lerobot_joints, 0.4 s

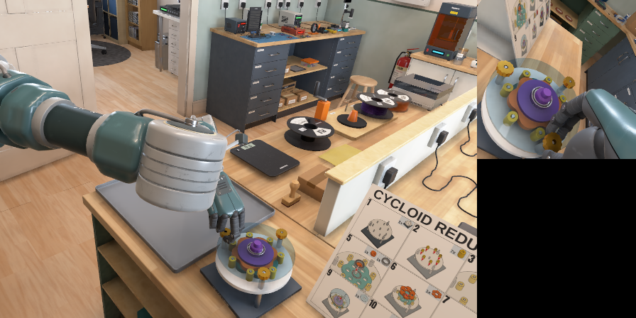R joints 97 72 -119 120 -119 102 -30, 398 -383 123, 2 -1 -100, -16 -99 1, 17, tips 14 30 124, 23 62 125, 6 62 125, -10 43 56, -22 42 51. Torso joints 773. Base. Camera -46 -775 659, 65 56 -51, 70 -70 12
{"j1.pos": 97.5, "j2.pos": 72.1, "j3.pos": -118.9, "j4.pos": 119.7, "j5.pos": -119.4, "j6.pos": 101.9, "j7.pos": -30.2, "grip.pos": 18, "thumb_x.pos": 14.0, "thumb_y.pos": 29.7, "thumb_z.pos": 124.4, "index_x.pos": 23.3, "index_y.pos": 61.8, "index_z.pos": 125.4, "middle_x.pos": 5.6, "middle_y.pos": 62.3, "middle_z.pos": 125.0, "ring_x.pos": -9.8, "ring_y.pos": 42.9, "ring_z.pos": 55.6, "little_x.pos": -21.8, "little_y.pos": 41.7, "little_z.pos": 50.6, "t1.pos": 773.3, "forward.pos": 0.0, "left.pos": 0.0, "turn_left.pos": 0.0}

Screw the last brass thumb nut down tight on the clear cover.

{"j1.pos": 92.0, "j2.pos": 65.1, "j3.pos": -111.1, "j4.pos": 97.6, "j5.pos": -87.9, "j6.pos": 108.5, "j7.pos": 8.4, "grip.pos": 3, "thumb_x.pos": 18.4, "thumb_y.pos": 50.2, "thumb_z.pos": 118.1, "index_x.pos": 21.8, "index_y.pos": 51.6, "index_z.pos": 122.2, "middle_x.pos": 5.4, "middle_y.pos": 51.7, "middle_z.pos": 120.3, "ring_x.pos": -10.0, "ring_y.pos": 42.3, "ring_z.pos": 55.9, "little_x.pos": -21.1, "little_y.pos": 40.9, "little_z.pos": 51.1, "t1.pos": 774.7, "forward.pos": 0.0, "left.pos": 0.0, "turn_left.pos": 0.0}
